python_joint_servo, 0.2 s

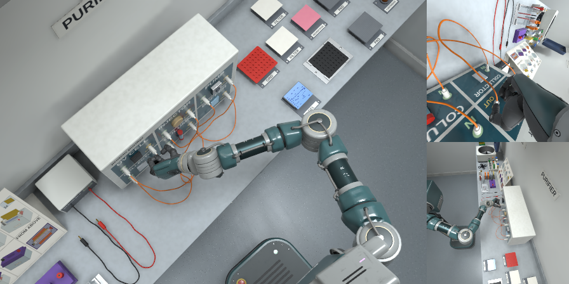R joints 74 26 -87 95 39 -43 -43, 651 71 199, 88 -6 -48, -12 93 -34, 11, tips 18 29 106, 17 65 108, 6 44 70, -10 41 62, -22 39 57. Torso joints 795. Base. Camera 292 161 1483, 20 -19 -96, -65 -76 1
arm.servo_j([1.290, 0.458, -1.514, 1.657, 0.683, -0.746, -0.742])
arm.gripper.move(0.011)
arm.move_thumb(0.018, 0.029, 0.106)
arm.move_index(0.017, 0.065, 0.108)
arm.move_middle(0.006, 0.044, 0.070)
arm.move_ring(-0.010, 0.041, 0.062)
arm.move_little(-0.022, 0.039, 0.057)
torso.move(0.795)
base.move(0.000, 0.000, 0.000)

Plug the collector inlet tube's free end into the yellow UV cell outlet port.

arm.servo_j([1.253, 0.472, -1.544, 1.743, 0.427, -0.797, -0.733])
arm.gripper.move(0.010)
arm.move_index(0.017, 0.065, 0.107)
arm.move_middle(0.006, 0.044, 0.073)
arm.move_ring(-0.010, 0.041, 0.064)
arm.move_little(-0.021, 0.039, 0.058)
